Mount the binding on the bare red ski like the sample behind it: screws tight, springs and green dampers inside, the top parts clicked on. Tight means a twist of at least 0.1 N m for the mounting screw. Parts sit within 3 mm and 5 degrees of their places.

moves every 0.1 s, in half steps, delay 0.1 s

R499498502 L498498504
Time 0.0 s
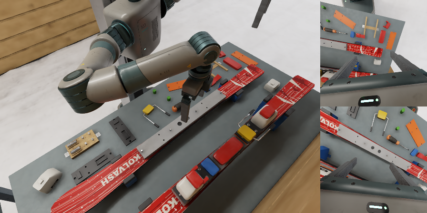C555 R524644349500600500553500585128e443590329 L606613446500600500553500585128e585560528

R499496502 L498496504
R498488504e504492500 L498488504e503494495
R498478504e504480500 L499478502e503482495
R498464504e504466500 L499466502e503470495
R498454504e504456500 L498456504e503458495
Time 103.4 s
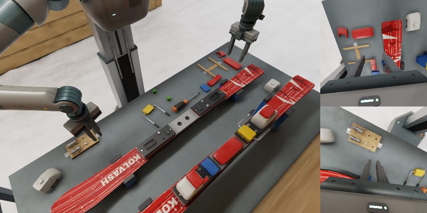C555 R416679336500600500547500588020e334581339 L595667448500600500562500421068e601566526

R418544499500436500500
R449540499500456500500
R475528501
R489516499
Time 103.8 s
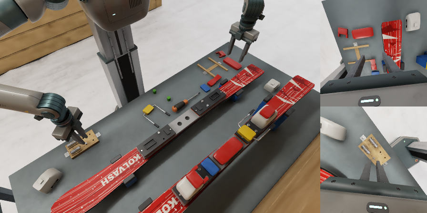C555 R403686336500600501514499599020e329576343 L595667448500600500562500421068e601566526

R496508503
R498504504
R499502502
hold
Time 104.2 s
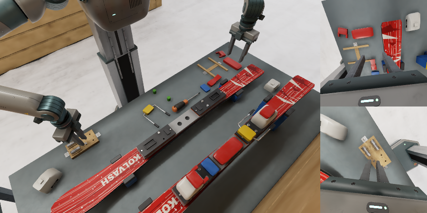C555 R402688336500600500512499599020e329577343 L595667448500600500562500421068e601566526

hold
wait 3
R501500503
hold
R500500504
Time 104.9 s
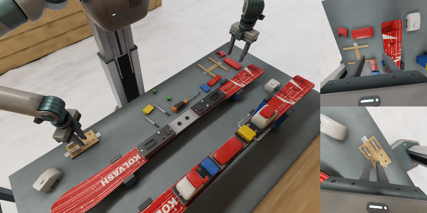C555 R403688336500600500512500599020e330577343 L595667448500600500562500421068e601566526

hold
hold
R499498502
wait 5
R499520502498498499504
R500540504
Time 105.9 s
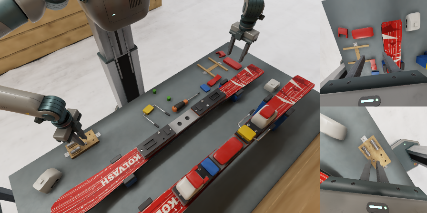C555 R403688336500600500512500599020e330578343 L595667448500600500562500421068e601566526

R500542504
R499528502500500500500
R497512501
R499504502
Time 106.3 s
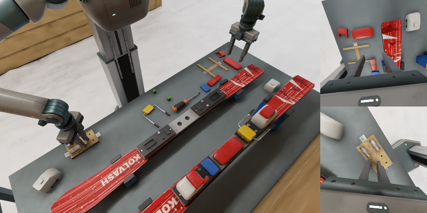C555 R403694336500600500511500599024e331581342 L595667448500600500562500421068e601566526

hold
hold
hold
R499500502500500500477
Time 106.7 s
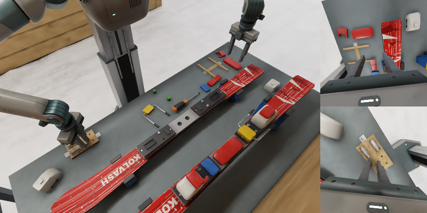C555 R403695337500600500511500599024e331581342 L595667448500600500562500421068e601566526

hold
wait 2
R499496502
R499480502
R504460500500494500500
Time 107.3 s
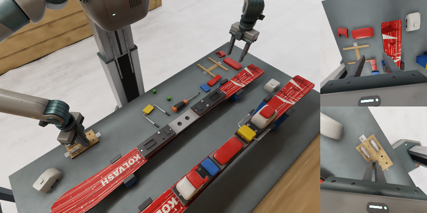C555 R403695337500600500511500599010e331581342 L595667448500600500562500421068e601566526

R527440500500466500500
R556430499500430500500
R590432498500398500500
R614438497500380500500e572546451
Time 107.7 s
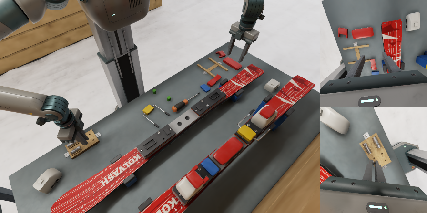C555 R408685336500600500488500599010e333581340 L595667448500600500562500421068e601566526

R629448498500372500500
R634452496498370499500
R637458495498368499500
R639462496498368499500
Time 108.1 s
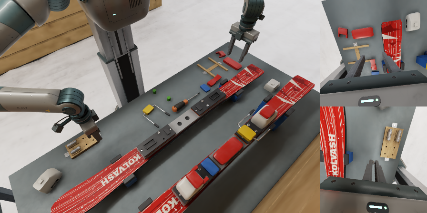C555 R426678335500600500432500573010e344588333 L595667448500600500562500421068e601566526

R640466497500368500500
R640468497498368499500e646524446
R640470497498368499500
R640474497498368499500
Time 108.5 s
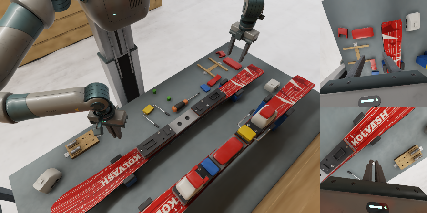C555 R453672334500600500400500497010e372595321 L595667448500600500562500421068e601566526

R640476497498368499500
R640480497498370499500
R639484496498372499500
R630490496500380500500
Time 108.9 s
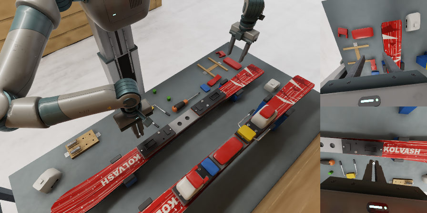C555 R473668333500600500423500437010e390595317 L595667448500600500562500421068e601566526

R609500497501396498500
R581510498501418498500
R547514499499448497500
R521514499
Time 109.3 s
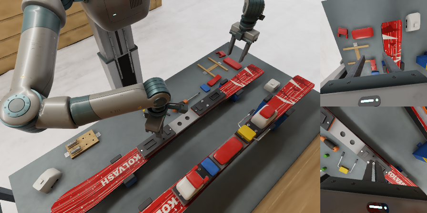C555 R494668333499600500478500402010e412594316 L596668448500600500562500421068e600566526

R503510499
hold
R497502501
hold
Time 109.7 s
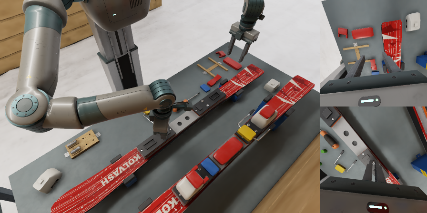C555 R496670333500600500485500401010e412594316 L595667448500600500562500421068e600566526

R497500501
hold
hold
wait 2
R496498500
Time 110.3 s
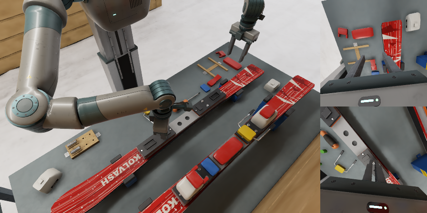C555 R496670332500600500485500401010e412595316 L595667448500600500562500421068e600566526

hold
hold
R496498500
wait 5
R498502499
R498504499
R498506499
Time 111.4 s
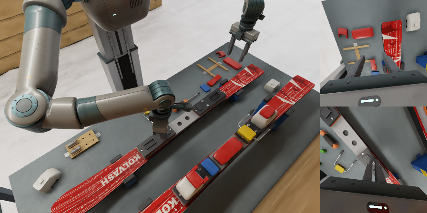C555 R495671332500600500485500401010e412595316 L595667448500600500562500421068e600566526

R498506499
R497508501
R497508501
R497508501
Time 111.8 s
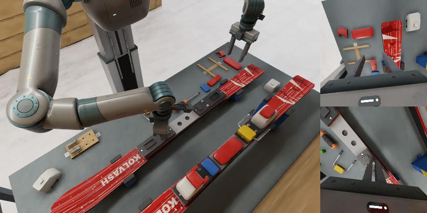C555 R496672332500600500485500401010e412595316 L595667448500600500562500421068e600566526

hold
R497502501
hold
hold
hold
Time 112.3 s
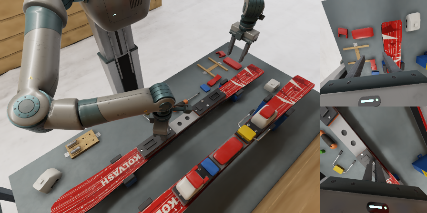C555 R496673332500600500485500401010e412596316 L595667448500600500562500421068e600566526

R497508501
R497518501502508501500
R496522500502548501500
R496516498500594500500
R496510498498630499500
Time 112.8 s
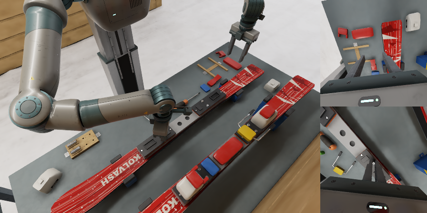C555 R495676332500600500472500404010e412599317 L595667448500600500562500421068e600566526

R496504498498646499500
R496502498498652499500
R496502498500652500500e498532513
R496502498500652500500
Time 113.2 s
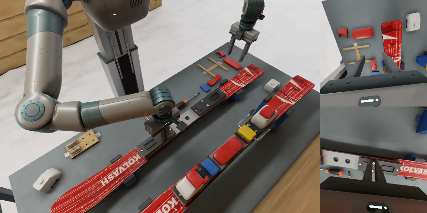C555 R495676332500600500411500455010e411604320 L595667448500600500562500421068e600566526

R496502498500654500500
R496502498500654500500
R496502498500654500500
R496502498500654500500
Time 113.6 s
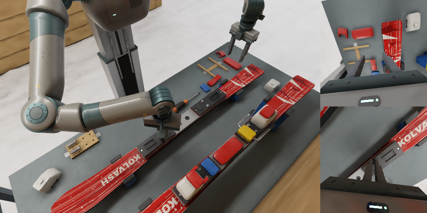C555 R495676332500600500408500539010e411610322 L595667448500600500562500421068e600566526

R496502500500654500500
R496502500500652500500
R496502500500652500500
R496502500500652500500
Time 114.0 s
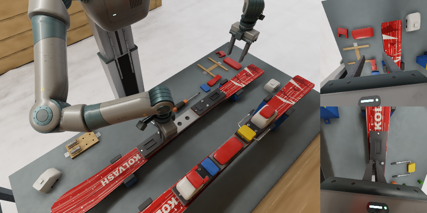C555 R495676332500600500461500592010e410616325 L595667448500600500562500421068e600566526

R496502500500654500500
R496502500500654500500
R496502500500654500500
R497502501500654500500
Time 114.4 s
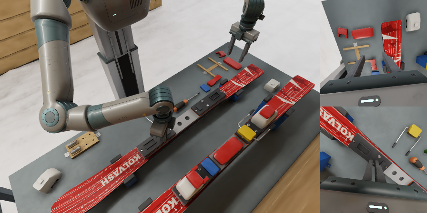C555 R495676332500600500545500589010e411624330 L595667448500600500562500421068e600566526

R497502501500654500500
R497502501500654500500e517550547
R497502501501652498500
R497502501501650498500
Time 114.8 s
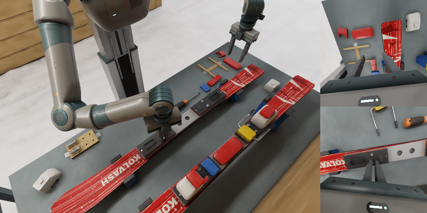C555 R495677332500600500599500512010e414634339 L595667448500600500562500421068e600566526

R498502499501644498500e521544547
R498502499500606500500
R498502499500560500500
hold
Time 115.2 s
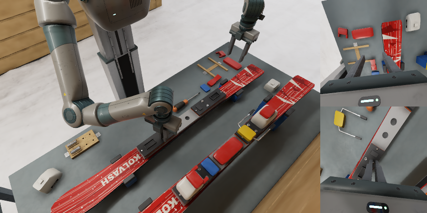C555 R495677332500600500582500442010e417640345 L595667448500600500562500421068e601566526

hold
hold
hold
R497502501500500500510 L497498501501500498477
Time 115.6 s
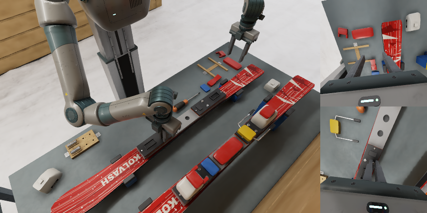C555 R495677332500600500578500438010e417640346 L595667448500600500562500421068e600566526

hold
hold
R497498501
R497492501e497488487 L487498494
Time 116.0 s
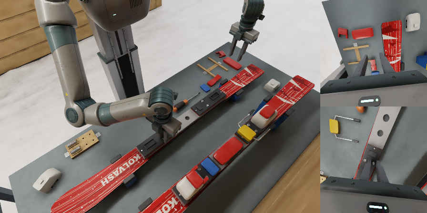C555 R495677332500600500578500437020e417640346 L595668448500600500562500421045e601566526

R497478501e497476474 L468500479
R487458498500496500500e486460457 L439504456
R467442495500492500500e467448445 L408508434
R441436488501488498500e442436437 L384510415
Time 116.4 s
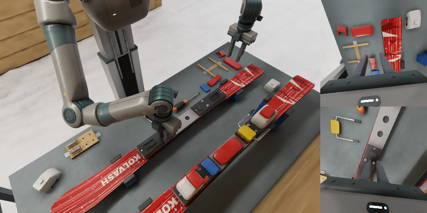C555 R495673332500600500579500438020e415635340 L590668444500600500562500421045e603567518

R417444487501484498500e414428435 L369512405
R411464489500484500500e404428441 L363514402
R423488493502486501500e413438454 L360518400
R446506495502490501500e436452468 L362520401
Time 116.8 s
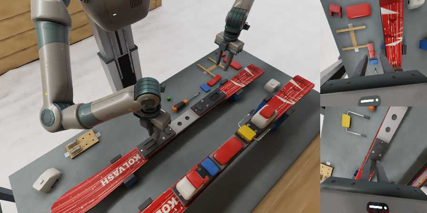C555 R483665330500600499584499445020e400624330 L569671428501600501562500421045e606571493

R470514498e461466480 L362524401
R487512500e480476486 L363526402
R496508500e492480489 L363530402
R497504501e498484490 L367534404497500501500
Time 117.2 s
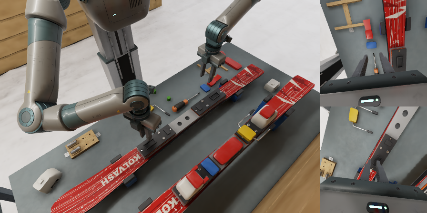C555 R478667330500600500585500448020e395620328 L549674414501600501562500421045e603577471

L376540413
L396544427
L424546446
L452542467
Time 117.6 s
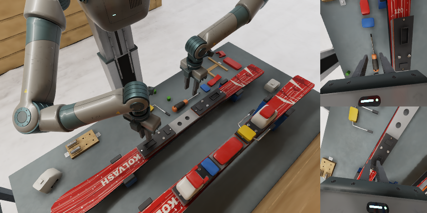C555 R477668330500600500585500448020e395618327 L527682397501600501562500421045e590588443

L476532486
L491520496
hold
L499504502
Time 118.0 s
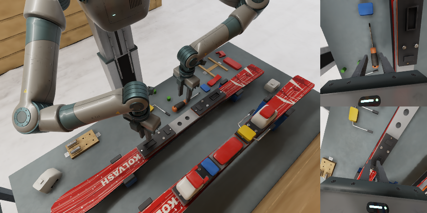C555 R478668330500600500585500448020e395618327 L523687394501600500562500421045e588592440

L499502502
hold
hold
hold
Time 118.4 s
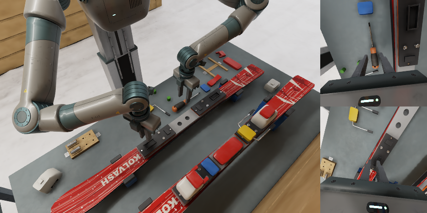C555 R478668330500600500585500448020e394618327 L523688394500600500562500421045e588592440

hold
hold
R501498503 L500498504
R503498504
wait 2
R500498504
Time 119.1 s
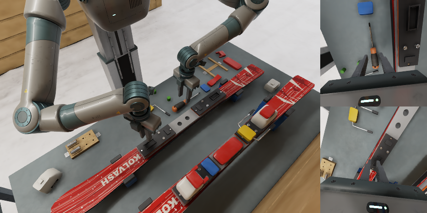C555 R478668330500600500585500448020e395618327 L523688394500600500562500421045e588592441

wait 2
L500510500500502500500
L498522499e494508495
L498538499e490516493
L500546500
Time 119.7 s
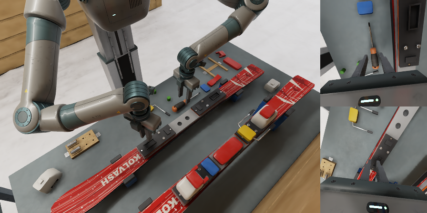C555 R478668330500600500585500448020e395618327 L522690394500600500561500421045e587594440

L499550502
L499546502
L498534504
L499520502
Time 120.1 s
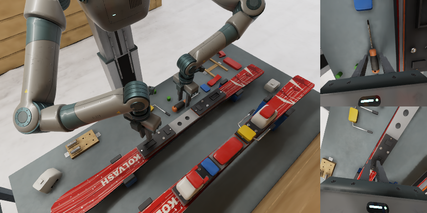C555 R478668330500600500585500448020e395618327 L522698394500600500561500421045e585598440

L499510502
hold
L501502503
hold
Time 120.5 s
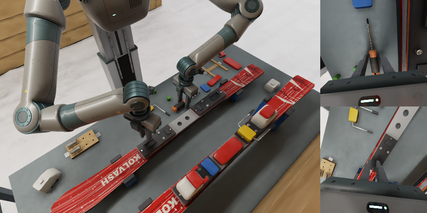C555 R478668330500600500585500448020e395618327 L522700394500600500561500421045e585599440

hold
hold
R499498502500500500532 L499498502500500500460
L499498502500500500460
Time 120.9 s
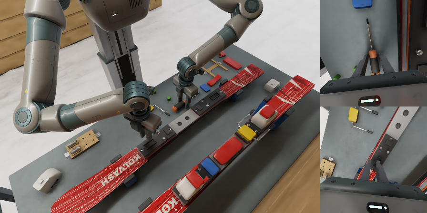C555 R478668330500600500585500448021e395618327 L523700394500600500561500421045e585599440

L499498502500500500460
hold
L499496502
L499488502
R501494503499498497500 L499474502498500504500
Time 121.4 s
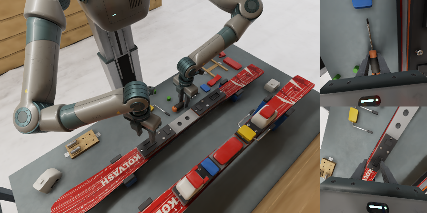C555 R478668330500600500585500448052e395618327 L523700394500600500561500421030e585599440

R507472508494484490500e490470484 L496440494489500512500
R517442515490466479500e477452475 L492406485481500524500
R534404535487440464500e464444473 L492370471470500537500
R552378557487420451500e459450479 L490348462466500546500
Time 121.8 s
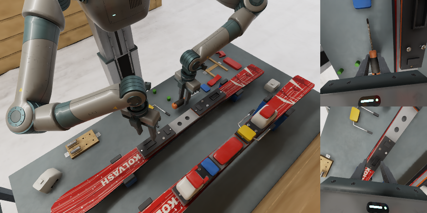C555 R480663331507600497590492458052e393614325 L522690392492600494561500421030e589595444

R565362580490406439500 L490334453461500550500
R574358598497400434500 L490332448461498552500
R578362611506398434500 L492340445462498548500
R580372616514400436500 L494354445464498545500e527464576
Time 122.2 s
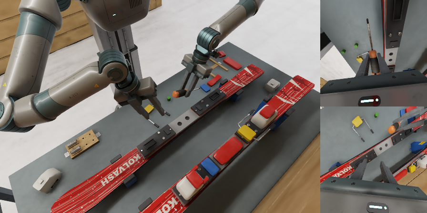C555 R492638346543590508589456515052e385606322 L520660383463588471562500421030e600583465

R576396612520410443500 L496386451470500537500e516480553
R570428600523426454500 L497420461477500529500e509492536
R561474580518450469500 L496460476
R548510556 L496486489
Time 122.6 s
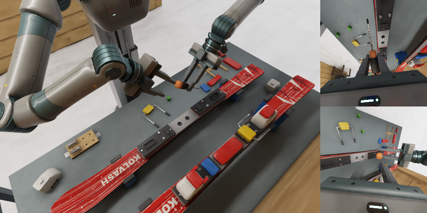C555 R503625361555575537562434542052e388607322 L520646376449576460562500421030e602580471

R532524534 L498502499
R517518520
R508510511
hold
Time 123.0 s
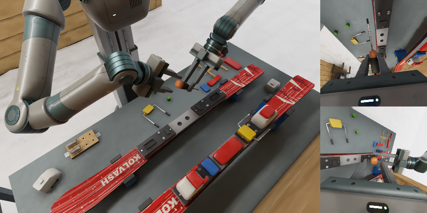C555 R508628367555571544555429544052e393613324 L520645375447575459562500421030e602581472

L497500501
hold
R499500502
hold
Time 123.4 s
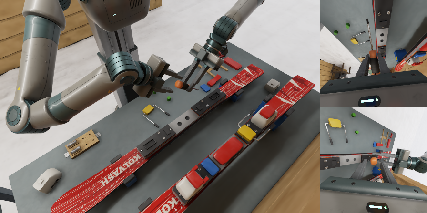C555 R509629367556571543556429544052e394613324 L519646375448575459562500421030e602581472

hold
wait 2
R511512510
R520524519
R531538527
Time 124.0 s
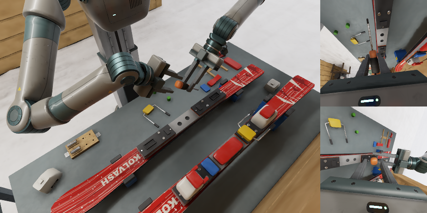C555 R509630367556571543556429544052e394613324 L519646375448575459562500421030e602581472

R536544531
R534544530
R529538528
R520526519
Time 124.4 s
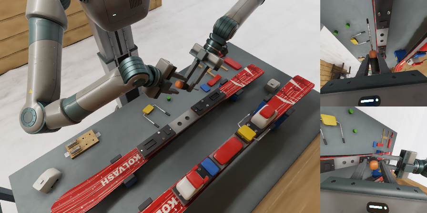C555 R516638373555571544556429544052e400620328 L519646375448575459562500421030e602581472

R512514511
R504506506
hold
R499500502
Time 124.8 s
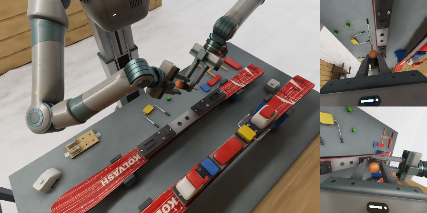C555 R517640374556571543556429544052e402621328 L519646375448575459562500421030e602581472

R499498502
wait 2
R499498502500500500460
R499498502500500500460
R499498502500500500460
R497500501500500500471 L499498502
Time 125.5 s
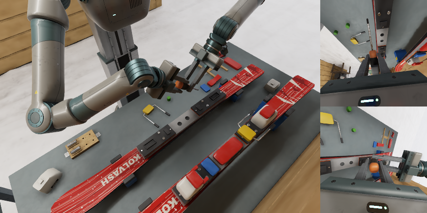C555 R518640374556571544556429544029e402621328 L519646375448575459562500421030e602581472

hold
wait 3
L499498502499500502520
hold
hold
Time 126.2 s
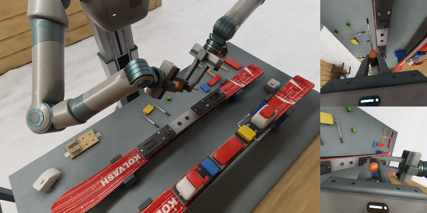C555 R518640374556571544556429544029e402621329 L519646375447575459562500421041e602581472

hold
L502492505
L511478514
L524460523
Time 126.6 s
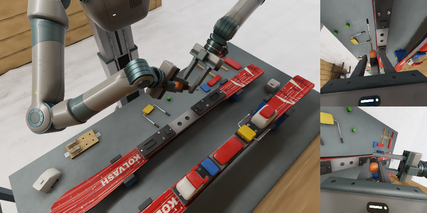C555 R518640374555571544556429544029e402621328 L520646375447574459562501421050e602582473

L536444531
L542438537
L539436538
R498494504499488502500 L548446542502500496500
